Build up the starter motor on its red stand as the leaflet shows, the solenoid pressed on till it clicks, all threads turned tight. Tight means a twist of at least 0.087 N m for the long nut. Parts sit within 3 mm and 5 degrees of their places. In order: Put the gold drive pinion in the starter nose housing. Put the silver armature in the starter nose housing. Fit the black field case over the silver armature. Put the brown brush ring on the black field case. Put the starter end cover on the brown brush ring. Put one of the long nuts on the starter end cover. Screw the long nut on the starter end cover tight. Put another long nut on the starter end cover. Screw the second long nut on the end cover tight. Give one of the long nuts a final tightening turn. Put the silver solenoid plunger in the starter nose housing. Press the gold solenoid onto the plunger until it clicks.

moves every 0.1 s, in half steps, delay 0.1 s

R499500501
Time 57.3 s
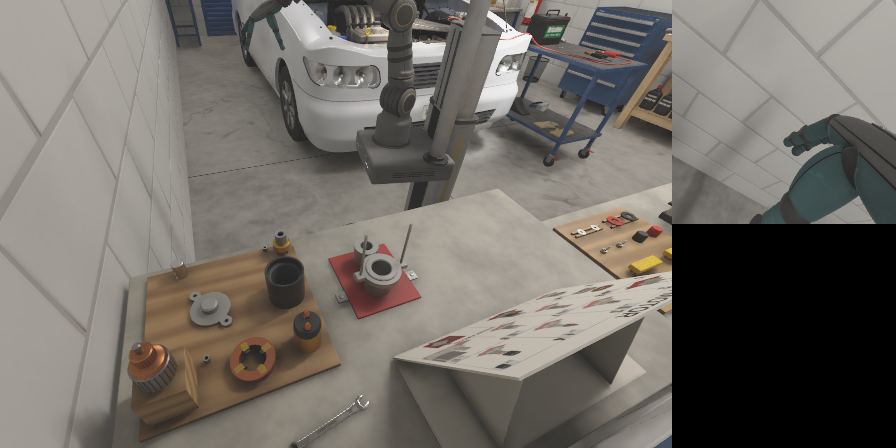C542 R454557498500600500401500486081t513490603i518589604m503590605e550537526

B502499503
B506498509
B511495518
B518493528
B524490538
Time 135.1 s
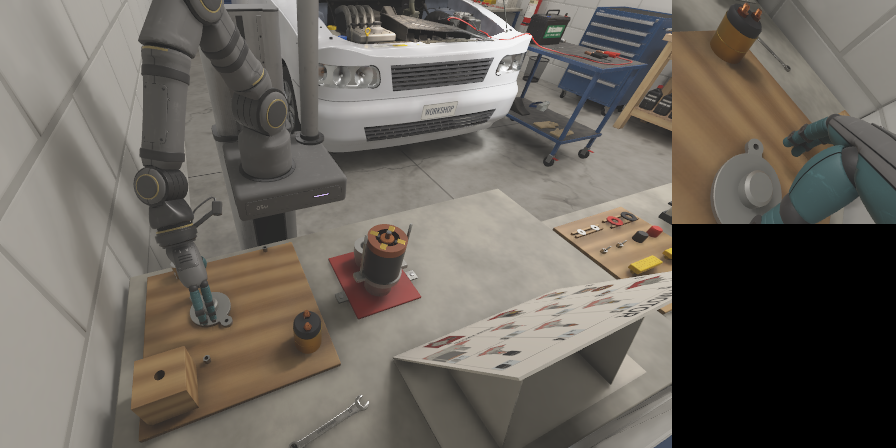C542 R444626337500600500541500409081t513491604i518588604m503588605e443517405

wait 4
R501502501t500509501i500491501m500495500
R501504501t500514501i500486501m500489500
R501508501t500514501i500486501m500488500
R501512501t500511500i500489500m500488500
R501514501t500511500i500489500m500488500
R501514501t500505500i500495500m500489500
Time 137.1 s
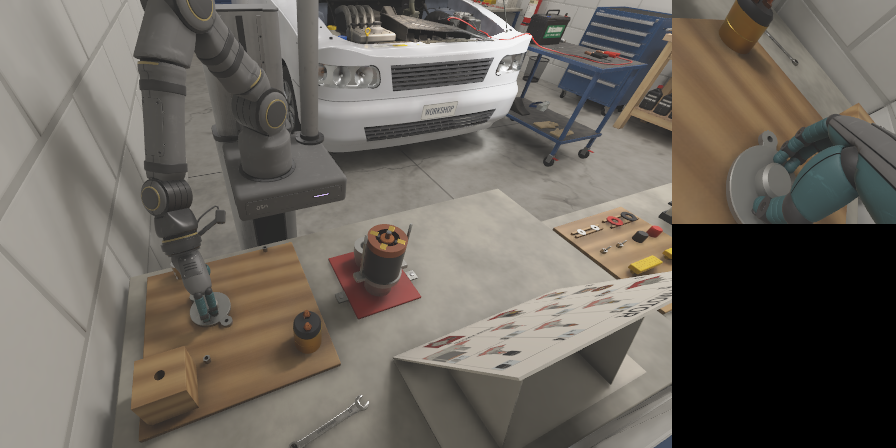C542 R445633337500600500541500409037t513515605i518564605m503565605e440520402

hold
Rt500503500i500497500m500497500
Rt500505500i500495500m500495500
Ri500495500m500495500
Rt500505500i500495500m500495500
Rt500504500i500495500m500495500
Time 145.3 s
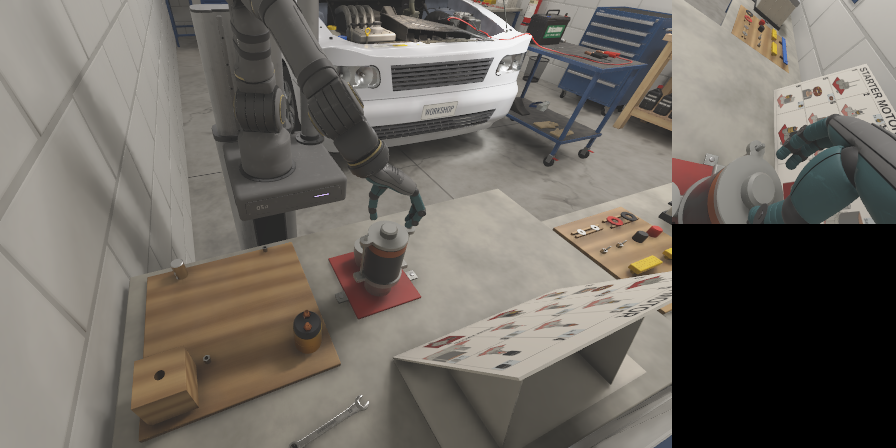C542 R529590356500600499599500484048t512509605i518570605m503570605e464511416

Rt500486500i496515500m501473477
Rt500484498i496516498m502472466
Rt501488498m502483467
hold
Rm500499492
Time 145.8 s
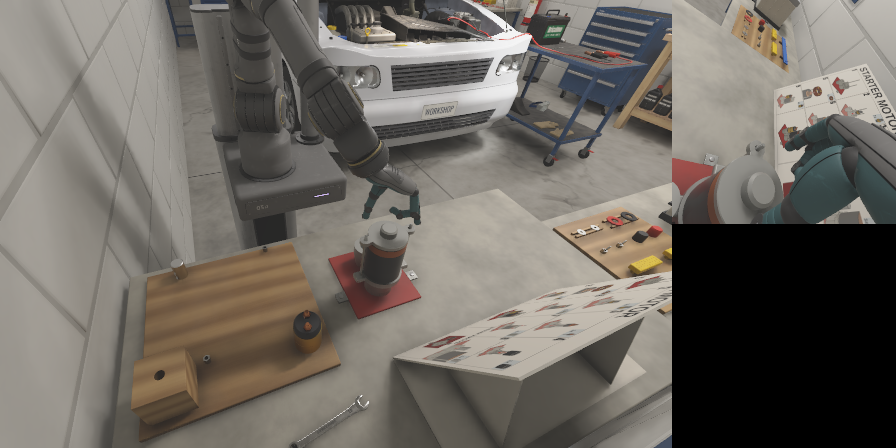C542 R529590356500600499599500484060t513490603i513589604m505537565e464511416

Rt500499500m500499497
hold
R499496499t500503501i500492502m500500499
R494482500501496501500t500508501i500486501
R487466502501492501500t500513501i500484501
R478462506500490500500t500512500i500488500
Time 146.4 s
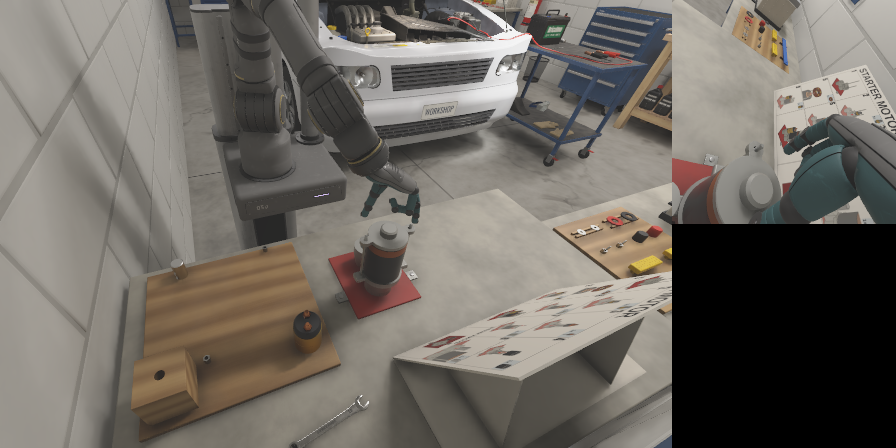C542 R528587356500600500599500486044t513499605i513574605m505537563e464511418

R465470511500490500500t500511500i500489500
R450488516501490499500t500512500i500494500
R438504519501488499500t500507500i500495500
R426520524500484500500
R416534528500482500500t500503500
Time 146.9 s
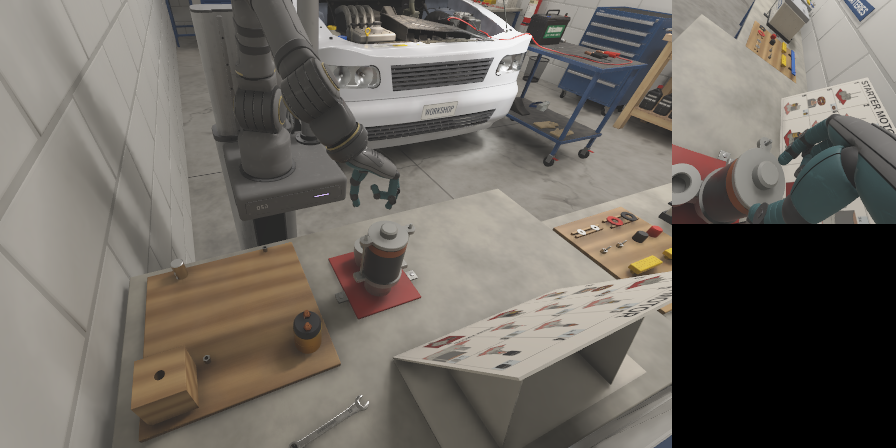C542 R518586359500600500600500494028t513511604i513566605m505537563e463509425

R405548531501480501500t500499500
R398556533501478501500t500509499i500490499m500500499
R394560535501476501500t500501500i500499500m501500500
R394562535500474500500t500508499i500494499m500500499
R394564535500474500500t500499500i500505500m500500501
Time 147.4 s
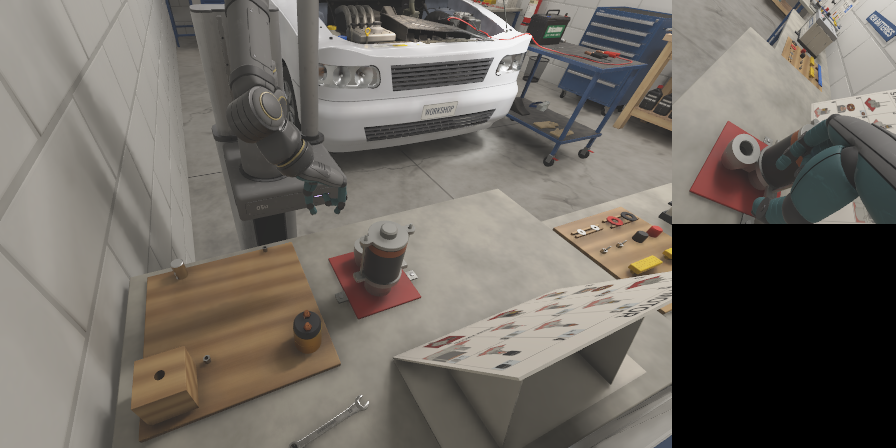C542 R493599368501600500599499513019t513516604i513560605m505537562e462509426

R396564534500476500500
R402564531501476501500
R410564528501478501500
R422564525501480501500
R431566523500482503500e460514455
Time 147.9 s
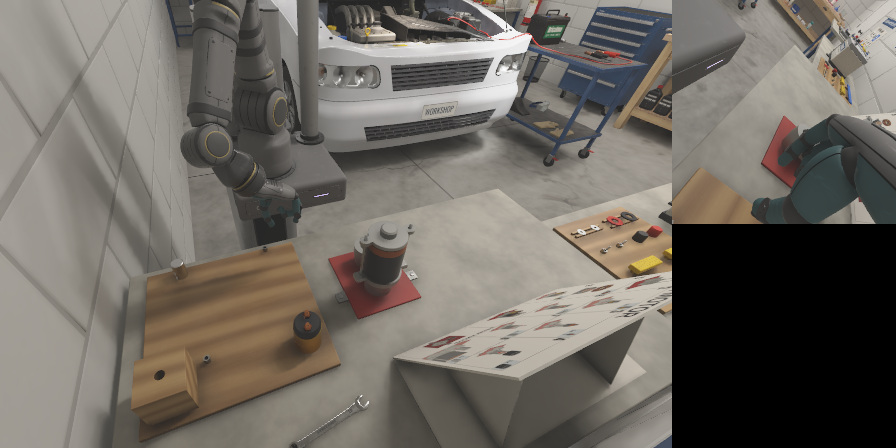C542 R474612374501600500596499528023t513515604i513565605m505537563e456511418

R444566519500482503500
R457564514499484501500
R471564508500486500500
R480560506500488500500
R490542502
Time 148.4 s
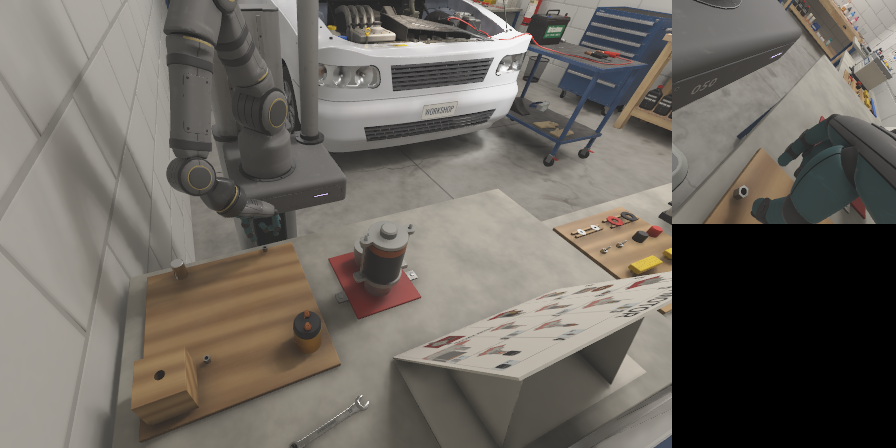C542 R465627377501600500592499540023t513515604i513565605m505537563e447515407

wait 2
R500500500
hold
Rt500503500i500498500
R500506500t500504500i500496500
R501514501
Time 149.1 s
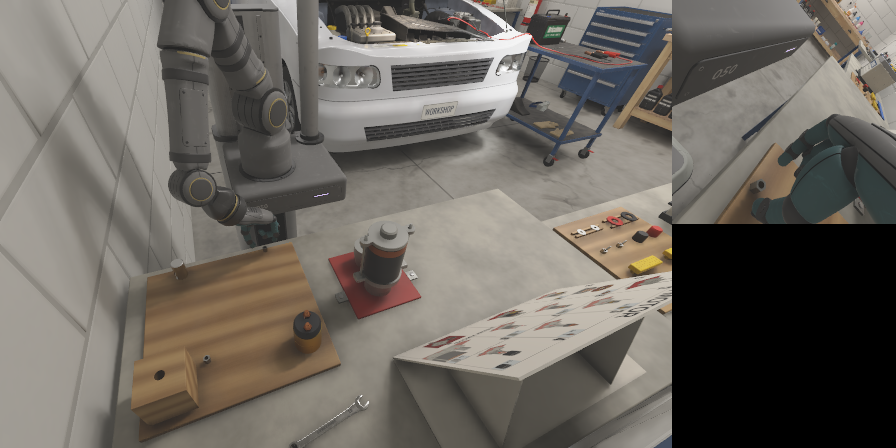C542 R465629377500600500591500541021t513517604i513563605m505537563e446517405

R501522501t500501500i500499500m500500499
R500524500t500505500i500495500m500500498
R500520500t500499500i500501500m500500499
R500516500t500504500i500496500
Rt500499500i500501500m500500501
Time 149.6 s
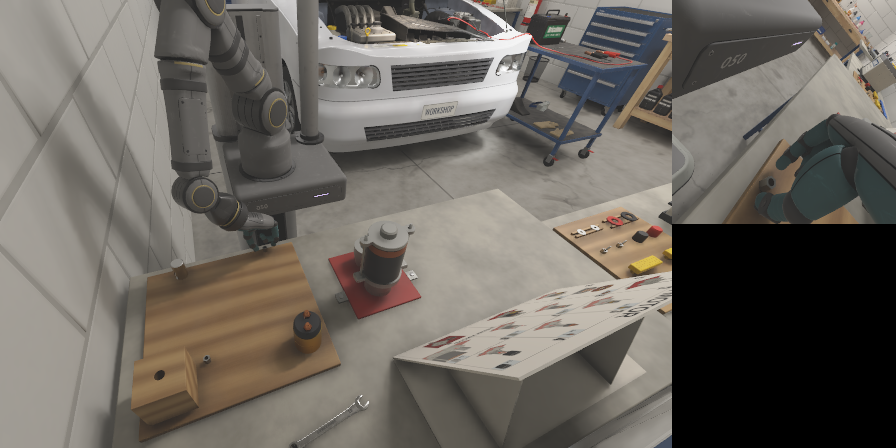C542 R465634377501600500591499541016t513519604i513560605m505537561e444519402

hold
hold
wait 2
Rt500504500i500496500
hold
Rt500504500
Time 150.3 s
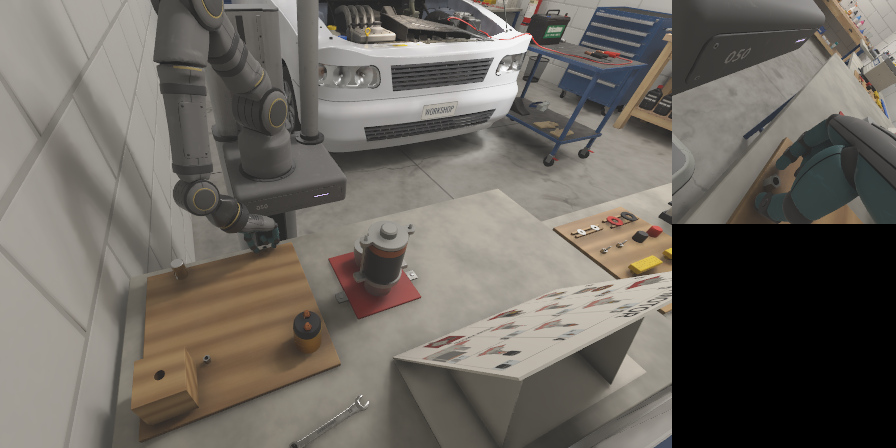C542 R465634378500600500591500541013t513521604i513558605m505537562e444519401

Rt500504500i500496500
hold
Rt500503500i500496500
Rt500503500i500496500
Rt500503500i500496500
